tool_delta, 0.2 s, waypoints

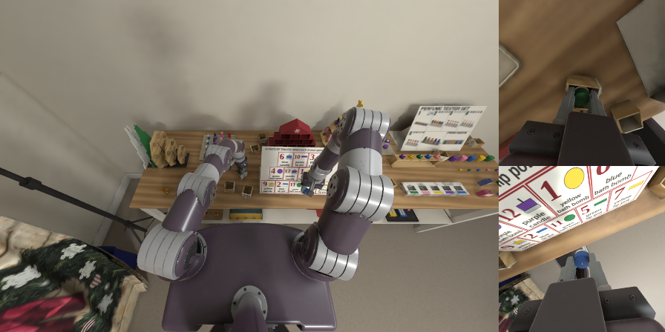R 288 771 358, 0 100 0, 97 0 -25, 28. L -54 892 542, 4 100 -6, 66 -8 -75, 28. Base. Head 0 57. Camera 937, 0 84 54, 100 0 0

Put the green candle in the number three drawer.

R500499500499500499472 L500504504507501499472 B500500500 E502500
